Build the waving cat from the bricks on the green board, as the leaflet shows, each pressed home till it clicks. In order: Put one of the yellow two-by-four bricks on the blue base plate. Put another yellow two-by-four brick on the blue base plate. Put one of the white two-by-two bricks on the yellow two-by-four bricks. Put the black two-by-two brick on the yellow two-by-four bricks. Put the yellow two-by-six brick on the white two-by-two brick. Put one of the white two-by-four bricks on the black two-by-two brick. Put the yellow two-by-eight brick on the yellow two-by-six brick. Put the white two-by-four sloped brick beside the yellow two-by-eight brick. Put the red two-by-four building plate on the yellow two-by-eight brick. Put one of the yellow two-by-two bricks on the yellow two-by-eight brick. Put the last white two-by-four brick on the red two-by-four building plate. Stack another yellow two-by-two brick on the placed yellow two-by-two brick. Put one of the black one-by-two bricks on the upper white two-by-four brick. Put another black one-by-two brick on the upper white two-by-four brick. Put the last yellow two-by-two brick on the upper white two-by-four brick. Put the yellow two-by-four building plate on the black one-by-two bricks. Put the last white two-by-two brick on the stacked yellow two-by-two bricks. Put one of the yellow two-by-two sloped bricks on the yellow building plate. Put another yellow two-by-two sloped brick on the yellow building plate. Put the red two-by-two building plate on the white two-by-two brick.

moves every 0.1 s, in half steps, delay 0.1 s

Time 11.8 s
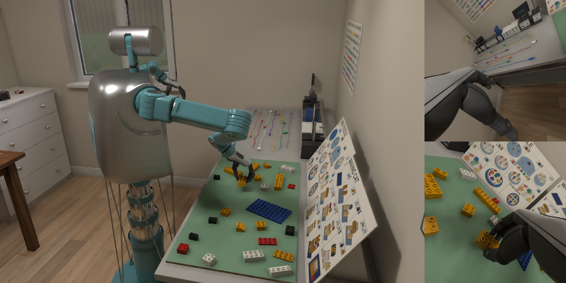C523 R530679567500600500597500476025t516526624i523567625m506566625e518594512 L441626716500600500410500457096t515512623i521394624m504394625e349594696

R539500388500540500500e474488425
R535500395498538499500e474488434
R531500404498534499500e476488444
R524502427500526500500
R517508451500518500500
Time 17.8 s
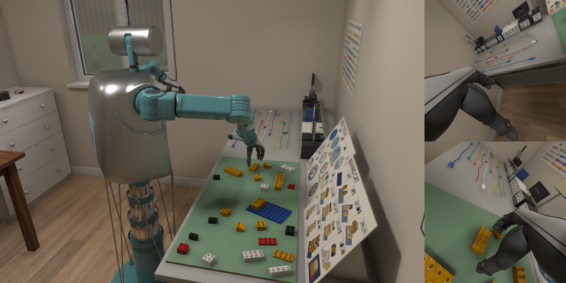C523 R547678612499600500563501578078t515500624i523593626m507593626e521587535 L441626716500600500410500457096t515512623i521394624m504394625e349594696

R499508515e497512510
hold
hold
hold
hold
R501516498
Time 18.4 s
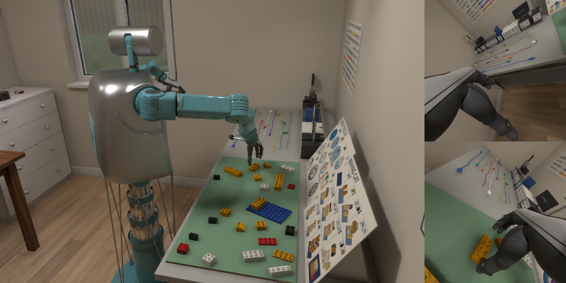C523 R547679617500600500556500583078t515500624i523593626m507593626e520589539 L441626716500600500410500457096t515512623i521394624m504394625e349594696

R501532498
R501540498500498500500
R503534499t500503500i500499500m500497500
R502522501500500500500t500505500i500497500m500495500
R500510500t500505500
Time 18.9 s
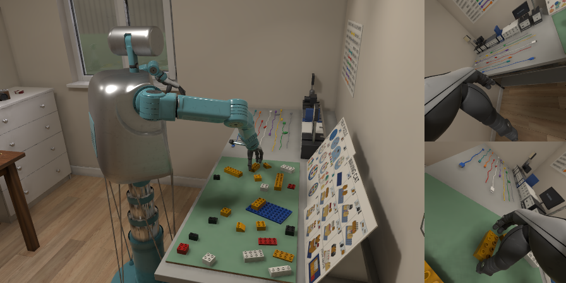C523 R548686616500600500556500583077t515500624i523593626m507593626e519594540 L441626716500600500410500457096t515512623i521394624m504394625e349594696

Rt500505500i500496500m500495500
Rt500505500i500497500m500495500
Rt500505500i500496500m500495500
Rt500505500i500497500m500495500
Rt500499500i500496500m500499500
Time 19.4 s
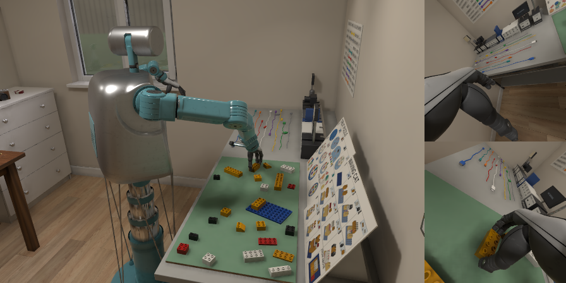C523 R548687616500600500556500583063t515508624i523588626m507585626e519595540 L441626716500600500410500457096t515512623i521394624m504394625e349594696

Rt500499500i500496500
Ri500496500
Ri500496500
Rt500506500i500499500m500497499
Rt501517499i500494499m500492498
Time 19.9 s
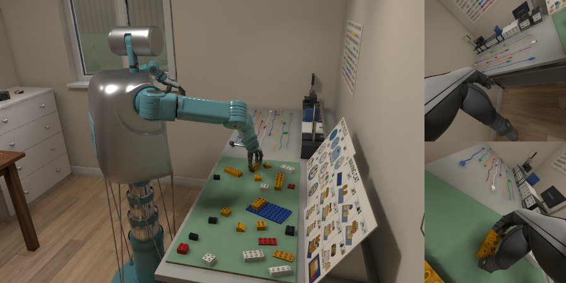C523 R548687616500600500556500583062t515507624i523583626m507584626e519595540 L441626716500600500410500457096t515512623i521394624m504394625e349594696

Rt502527497i499489499m499488498
Rt502529496i499487499m499487498e499508493
R499500502t502529495i499485498m499485497e497524483
Re493540474
Rt501529495e490546471
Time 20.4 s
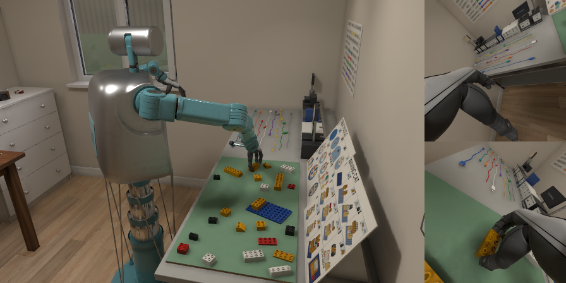C523 R547687617500600500556500583057t516510624i523583625m506583625e519597539 L441626716500600500410500457096t515512623i521394624m504394625e349594696

Rm500485497e487548472
Re485550475
Re482550478
Re479550483
Re475550488
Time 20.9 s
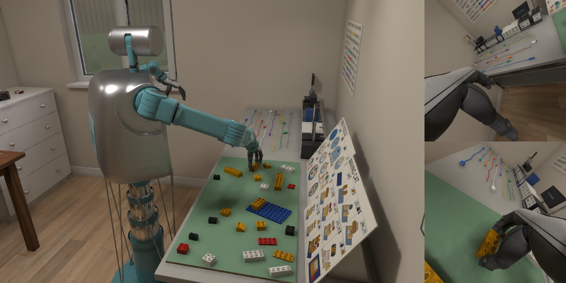C523 R547687617500600500556500583057t515510624i524582625m506583625e515609532 L441626716500600500410500457096t515512623i521394624m504394625e349594696

Re473552491
Re471550495
Re470550499
Re465548503
R500500500e463548507
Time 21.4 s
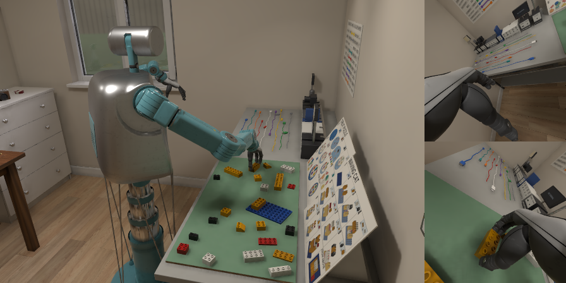C523 R547687616500600500556500583057t515510624i524582625m506583625e508622530 L441626716500600500410500457096t515512623i521394624m504394625e349594696

Re461546512
Re461544517
Re459540520
Re456538526
Re460532527
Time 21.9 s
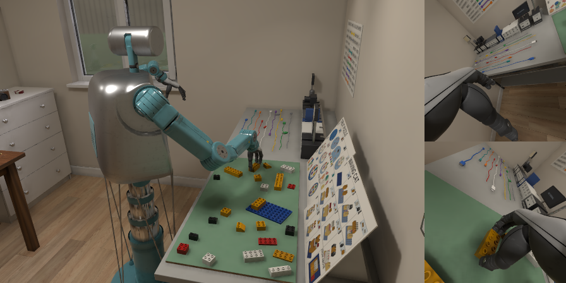C523 R547687616500600500556500583057t515510624i524582625m506583625e498634534 L441626716500600500410500457096t515512623i521394624m504394625e349594696

hold
hold
hold
R503482499
R504464497
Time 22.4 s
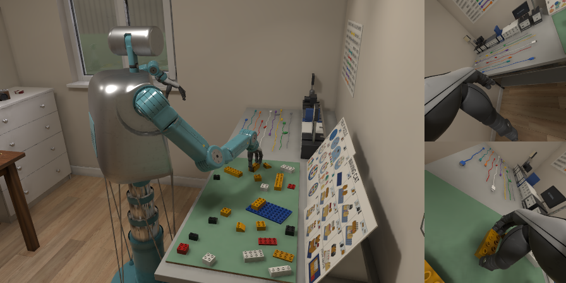C523 R547686616500600500556500583057t515510624i524582625m506583625e493638537 L441626716500600500410500457096t515512623i521394624m504394625e349594696

R503454488
R501456474
R503468444500502500500
R506480414
R508490388500504500500
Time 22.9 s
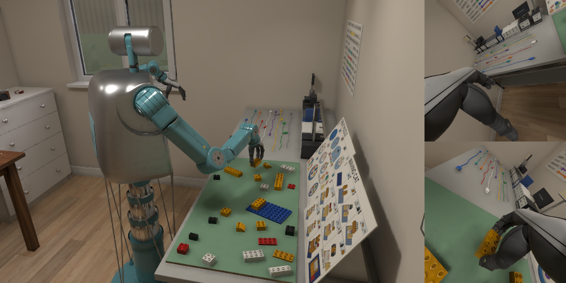C523 R548677608500600500557500582057t515510624i524582625m506583625e495637531 L441626716500600500410500457096t515512623i521394624m504394625e349594696

R508496377
R508502373500502500500
R510502374500504500500
R508500373
R508500373499504502500e470474410
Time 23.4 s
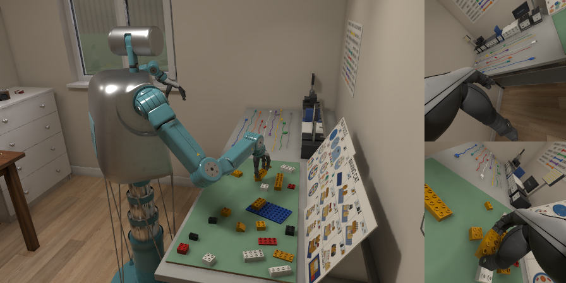C523 R551676576501600501559499581057t515510624i524582625m506583625e490636505 L441626716500600500410500457096t515512623i521394624m504394625e349594696

R508500373e470470416
R510502374499504502500
R510500374
R509500376498504499500
R509504382498504499500
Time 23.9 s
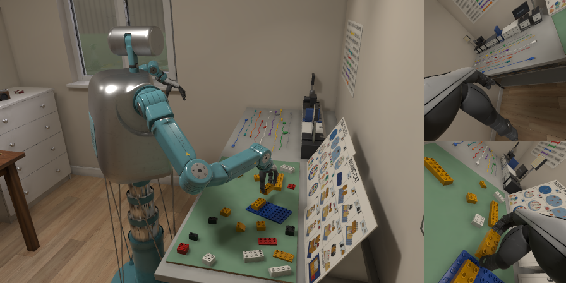C523 R553676543500600501561500579057t515510624i524582625m506583625e483627482 L441626716500600500410500457096t515512623i521394624m504394625e349594696

R506508396
R505514425500502500500
R504520455
R501530480
R501532494
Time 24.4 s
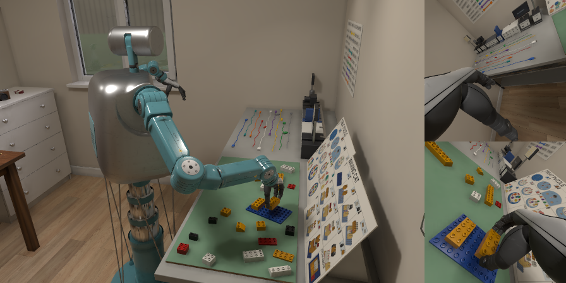C523 R554680523501600500563499578057t515510624i524582625m506583625e477620473 L441626716500600500410500457096t515512623i521394624m504394625e349594696

R500522500
hold
R500502500
hold
R500500500
hold
R501500503497500501500
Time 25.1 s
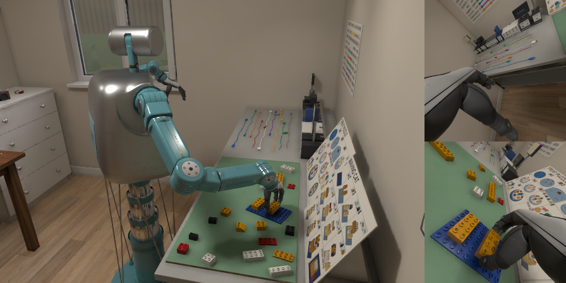C523 R554683523501600500563499578057t515510624i524582625m506583625e477622474 L441626716500600500410500457096t515512623i521394624m504394625e349594696

R501502503
hold
R498504499
R500506500
R500508500t503529495
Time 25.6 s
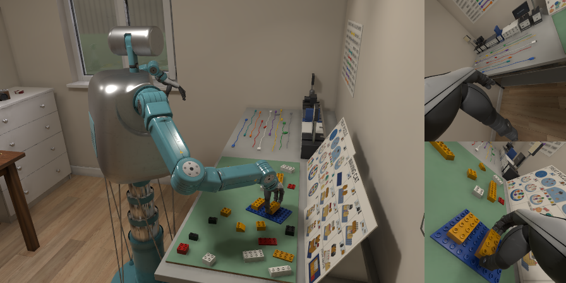C523 R554684523500600499563501578057t515510624i524582625m506583625e477622474 L441626716500600500410500457096t515512623i521394624m504394625e349594696

R500506500
R500508500
R499512502
R497520501
R498528499
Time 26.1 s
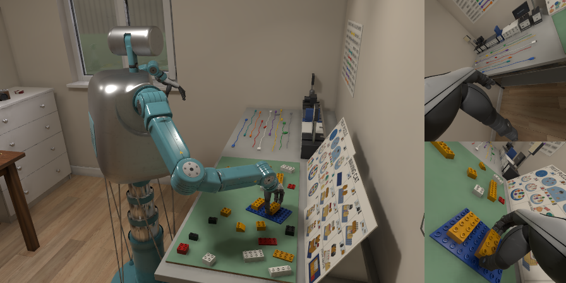C523 R555685523501600499563500578057t515509624i524582625m506582625e477623475 L441626716500600500410500457096t515512623i521394624m504394625e349594696

R496532498
R496532498
R496526498
R496514498
R496510498
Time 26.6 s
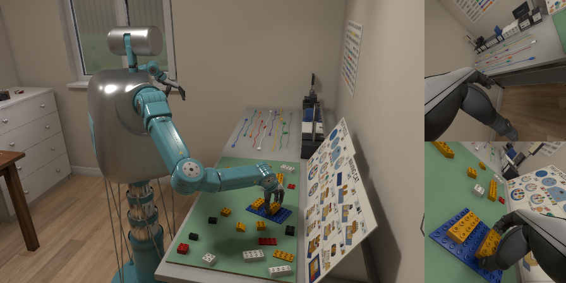C523 R555685523501600499563500578057t516508624i524581625m506581624e477623475 L440626716500600500410500457096t515512623i521394624m504394625e349594696

R496510498
hold
hold
R496502498
R496494498
R498492499
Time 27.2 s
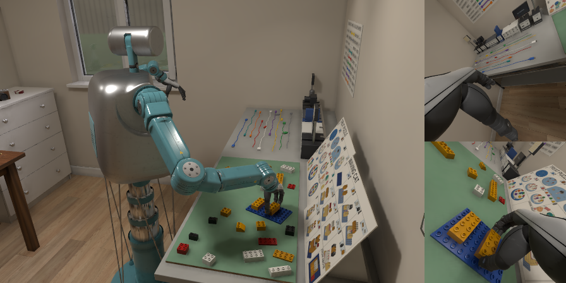C523 R554685523500600499563501578057t516509624i524581625m506581625e477623475 L441626716500600500410500457096t515512623i521394624m504394625e349594696

R499492502500498500500
R499500502
R500504500
R500506500
R500508500
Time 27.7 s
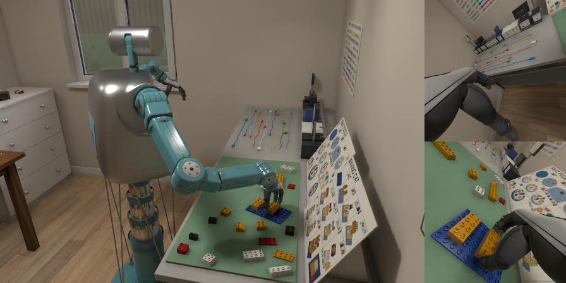C523 R554684523500600499562501578057t516509624i524581625m506581625e477622474 L441626716500600500410500457096t515512623i521394624m504394625e349594696

R500510500
R500514500
R500522500
R498530499
R498530499
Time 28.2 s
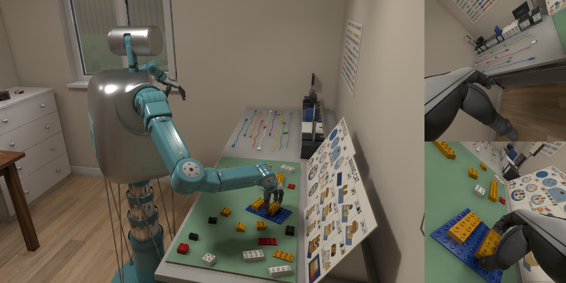C523 R554685523501600499562500578057t516508624i524581625m507580624e477623475 L440626716500600500410500457096t515512623i521394624m504394625e349594696

hold
R499520497
R499510497
R498508499
hold
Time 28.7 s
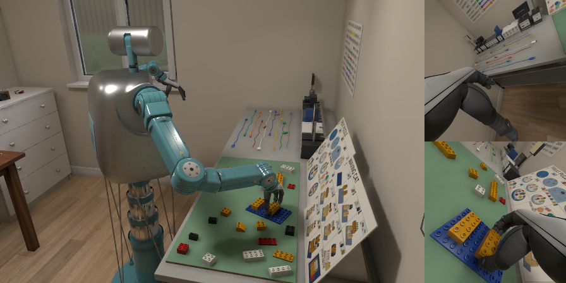C523 R554685523500600499562501578057t516508624i524580625m507580624e477623475 L441626716500600500410500457096t515512623i521394624m504394625e349594696

hold
R498502499
R498494499
R501492498
R501494498500502500500
hold
